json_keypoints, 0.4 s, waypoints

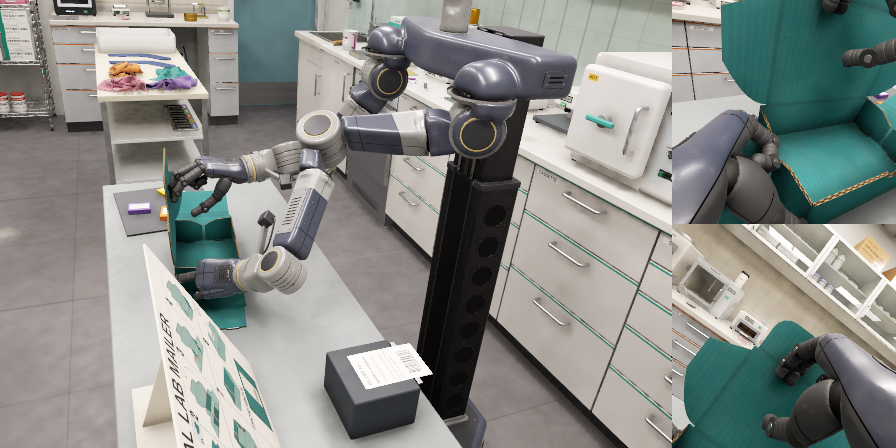R 605 26 1032, 71 9 -70, 70 8 71, 40, tips 15 20 125, 24 74 125, 7 74 125, -9 41 66, -22 39 60. L 561 88 890, -9 -75 -65, -98 19 -8, 85, tips 15 12 122, 21 -42 64, -3 -134 118, -10 -38 59, -24 -74 109. Base. Camera 692 1060 1519, -33 -83 -46, -94 34 7
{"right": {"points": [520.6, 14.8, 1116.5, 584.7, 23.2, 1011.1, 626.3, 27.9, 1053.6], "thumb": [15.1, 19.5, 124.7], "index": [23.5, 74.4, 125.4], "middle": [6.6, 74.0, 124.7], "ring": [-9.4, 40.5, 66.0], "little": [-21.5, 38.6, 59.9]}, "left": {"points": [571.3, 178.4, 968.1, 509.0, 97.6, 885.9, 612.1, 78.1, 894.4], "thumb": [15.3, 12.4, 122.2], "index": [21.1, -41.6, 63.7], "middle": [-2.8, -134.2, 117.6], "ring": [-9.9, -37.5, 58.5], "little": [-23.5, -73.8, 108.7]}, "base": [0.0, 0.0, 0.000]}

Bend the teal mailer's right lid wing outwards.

{"right": {"points": [512.5, -28.9, 1155.1, 568.6, -18.2, 1049.1, 585.4, -20.5, 1059.7], "thumb": [17.3, 42.1, 117.2], "index": [22.5, 61.4, 122.8], "middle": [5.6, 62.4, 121.9], "ring": [-10.3, 40.5, 64.6], "little": [-21.0, 39.1, 57.4]}, "left": {"points": [572.1, 178.3, 962.5, 515.2, 96.6, 881.7, 603.9, 79.1, 887.6], "thumb": [13.2, 8.9, 122.8], "index": [21.2, -41.7, 63.7], "middle": [-0.8, -124.1, 123.4], "ring": [-10.0, -38.1, 59.4], "little": [-34.5, -77.7, 109.2]}, "base": [0.0, 0.1, 0.000]}
